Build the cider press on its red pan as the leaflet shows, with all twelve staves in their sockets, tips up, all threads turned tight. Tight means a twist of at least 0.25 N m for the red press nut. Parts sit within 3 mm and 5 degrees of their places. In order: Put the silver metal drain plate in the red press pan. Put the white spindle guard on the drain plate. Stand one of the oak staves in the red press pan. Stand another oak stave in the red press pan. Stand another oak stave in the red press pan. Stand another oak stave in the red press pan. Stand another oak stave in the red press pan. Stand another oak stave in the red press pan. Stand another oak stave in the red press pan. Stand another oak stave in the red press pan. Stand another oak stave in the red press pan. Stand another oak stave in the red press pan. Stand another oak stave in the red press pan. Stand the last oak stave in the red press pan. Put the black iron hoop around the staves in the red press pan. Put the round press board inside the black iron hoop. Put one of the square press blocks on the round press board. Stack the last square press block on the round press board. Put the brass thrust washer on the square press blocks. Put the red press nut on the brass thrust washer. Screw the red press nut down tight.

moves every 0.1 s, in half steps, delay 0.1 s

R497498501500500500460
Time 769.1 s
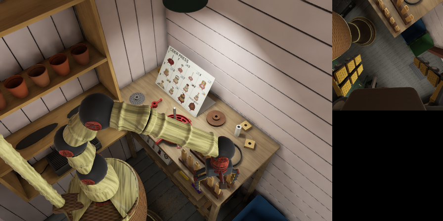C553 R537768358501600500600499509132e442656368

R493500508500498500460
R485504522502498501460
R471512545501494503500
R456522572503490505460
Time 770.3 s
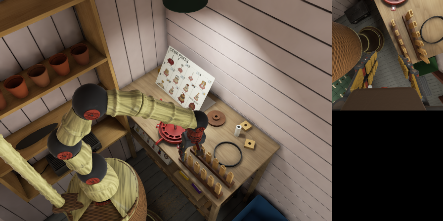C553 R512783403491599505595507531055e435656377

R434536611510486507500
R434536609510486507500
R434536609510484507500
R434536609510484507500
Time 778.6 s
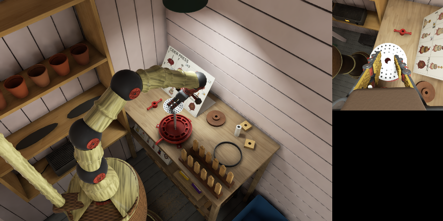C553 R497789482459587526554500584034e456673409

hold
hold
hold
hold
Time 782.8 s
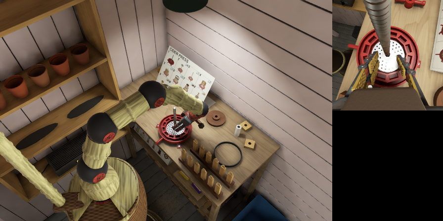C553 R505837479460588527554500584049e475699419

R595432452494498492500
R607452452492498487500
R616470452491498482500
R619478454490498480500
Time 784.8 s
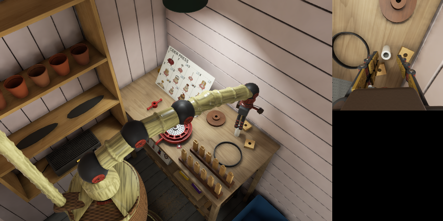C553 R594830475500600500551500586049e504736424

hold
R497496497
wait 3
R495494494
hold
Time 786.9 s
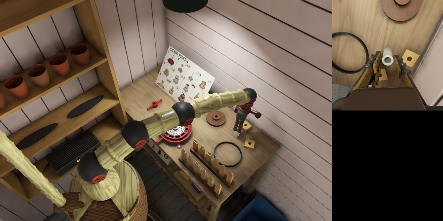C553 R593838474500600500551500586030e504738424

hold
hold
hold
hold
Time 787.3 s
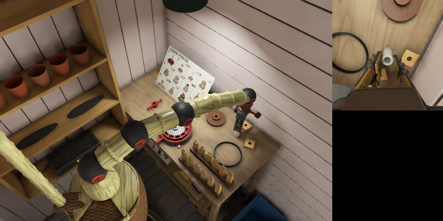C553 R593838474500600500551500586028e504739425

R495478496
R492458498
R475428499
R452414500
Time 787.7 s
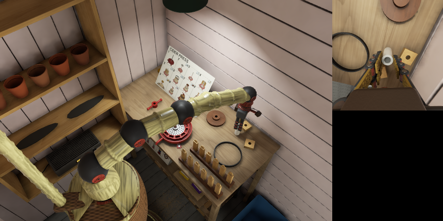C553 R592834474501600500551500586028e503736424

R426408502
R406418504
R393424506499498502500
R389424507
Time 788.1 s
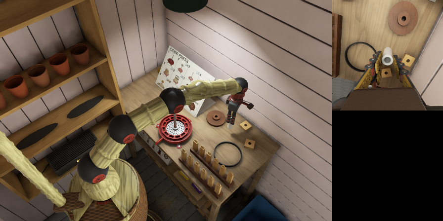C553 R577817475502600500551499586028e493714423

R386424508499498504500
R384424508
R384424508
R384422508499498502500
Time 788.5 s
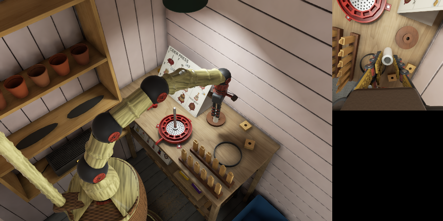C553 R554803478501600500550499587028e478694421

R385422506
R385422506
R384422508499498504500
R386422508
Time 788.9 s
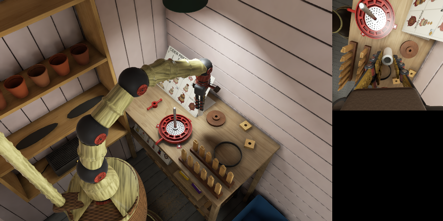C553 R531788480502600501549499587028e461678416

R386424508
R389426507
R400442506499498502500
R417464505
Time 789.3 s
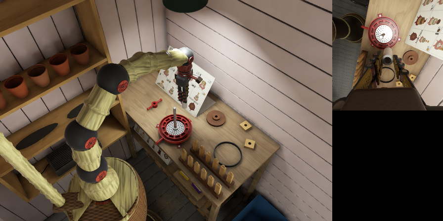C553 R509774482501600500548499588028e445667410

R442498503
R466524500
R486532498
R494520498
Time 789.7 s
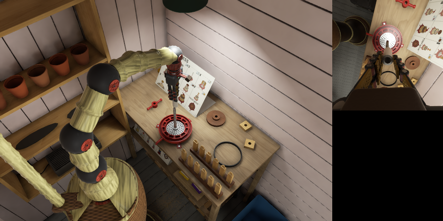C553 R499775483501600500548500588028e439664408

R496506499
Re507496513
hold
hold
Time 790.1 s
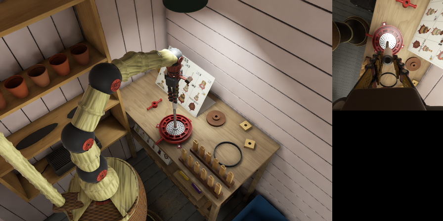C553 R499777483500600500548500588028e439665408

hold
hold
hold
R499496497
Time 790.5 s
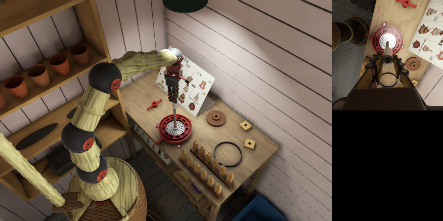C553 R499777484500600500548500588028e439664409

hold
R499496497
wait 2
R495500494
R492504493
R492512493
R493520496
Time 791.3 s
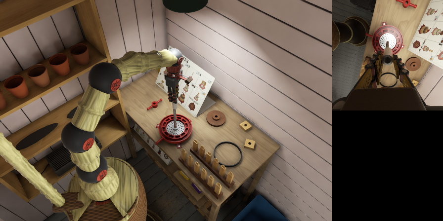C553 R498778483500600500548500588028e439665409

R497536497
R499548497
R499562497
R497570497
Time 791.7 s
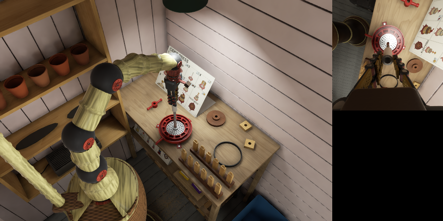C553 R498785483500600500548500588028e441667411

R497572497
R497570497
R497572495
R497572497
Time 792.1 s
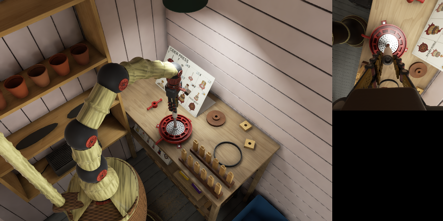C553 R498800483500600500548500588028e444672415

R497574497
R497572495
R499568496
R499560496
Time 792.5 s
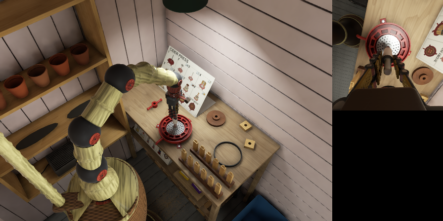C553 R498816483500600500547500588028e449678421

R497544497
R497528497500500500515
R497512497
hold
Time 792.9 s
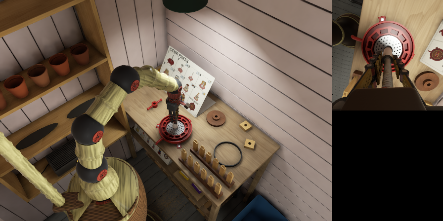C553 R498826483500600500547500588028e452684425

hold
hold
R499496497
hold
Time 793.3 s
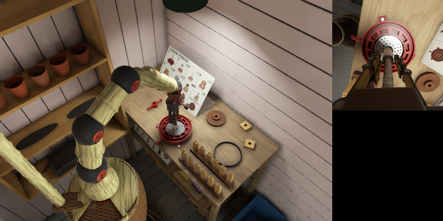C553 R498827483500600500548500588041e452684425

hold
hold
R499496497
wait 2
R499482497
R499462497
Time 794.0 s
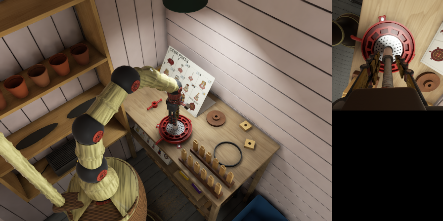C553 R498827483500600500547500588043e452684425

R499430497
R497406497
R499384497
R498376499
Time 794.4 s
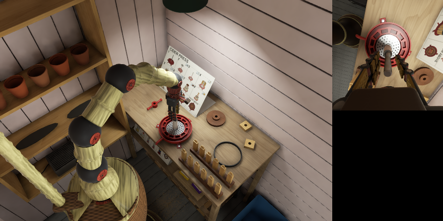C553 R498813483500600500548500588043e448678420

R500384500
R501406498500500500485
R508444488500502500500
R519478474497506501500
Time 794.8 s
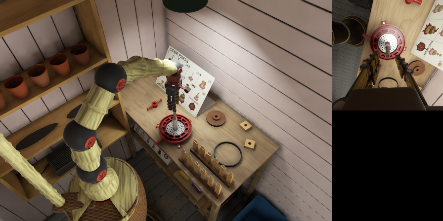C553 R498792483501600501548499588043e443669413

R534512452497514501500
R550534436500518500500
R559550420500522500500
R565554413500524500500
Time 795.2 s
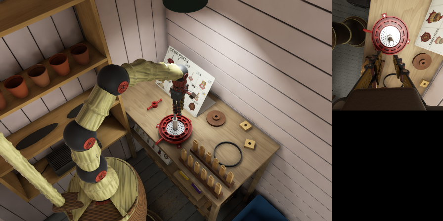C553 R506796473500600500556500583028e445669410

R568556410501526498500
R568558410499526497500
R564556415499524497500
R557552426499520497500
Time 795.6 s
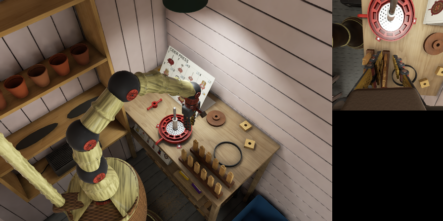C553 R520808456499600500570500572028e454672406

R540546447499514497500
R520538469499508497500
R506526487
R499516496501502498500
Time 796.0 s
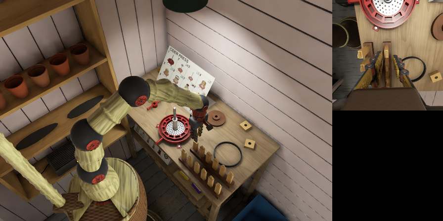C553 R527817446499600500576501565028e462677405

hold
hold
hold
hold
hold
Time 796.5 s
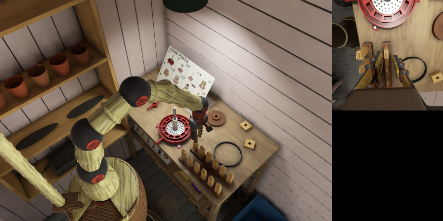C553 R527819446500600500576500565028e463678405

R495510494
R494524492
R492540491500498500500
R495544494500498500472
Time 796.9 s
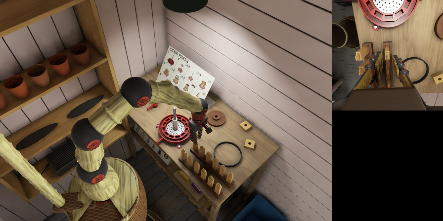C553 R527822445500600500576500565028e464679405

R495542496
R499532497
R497518497
hold
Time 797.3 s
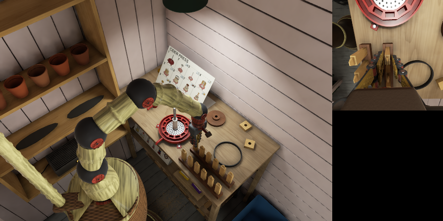C553 R527831445500600500576501565019e467684408

hold
hold
hold
R501480498
